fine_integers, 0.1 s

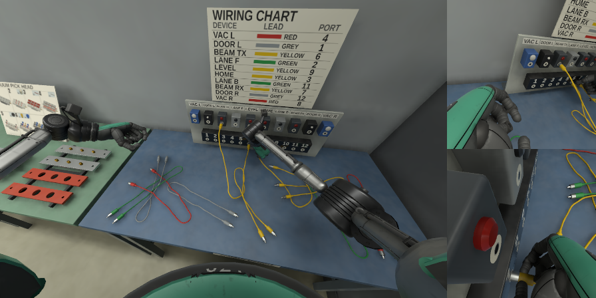R 610 -166 63, 57 21 -79, -25 -88 -41, 1, tips 16 35 105, 18 57 108, 7 45 62, -11 43 56, -22 42 51. L 481 290 217, -22 -73 -65, -97 24 5, 11, tips 17 -28 106, 17 -66 108, 6 -43 74, -10 -40 66, -22 -39 60. Base. Head 0 45. Camera 88 0 595, 70 0 -72, 0 -100 0
61039,-16604,6318,-26480,5162,-7851,115,1584,3496,10542,1845,5685,10793,702,4539,6220,-1060,4303,5615,-2199,4170,5097,48114,28983,21666,14737,-18376,6238,1110,1720,-2847,10645,1741,-6569,10755,642,-4344,7412,-990,-4018,6604,-2175,-3912,5955,0,0,0,-17,7841

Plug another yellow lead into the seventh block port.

61154,-16566,6343,-26472,5151,-7862,0,1974,5281,9539,2263,3873,9596,705,4541,6212,-1080,4309,5619,-2215,4164,5111,48172,28995,21647,14739,-18374,6233,1138,1739,-2787,10636,1716,-6578,10757,641,-4346,7424,-993,-4010,6598,-2156,-3914,5966,11,-6,1,-15,7822
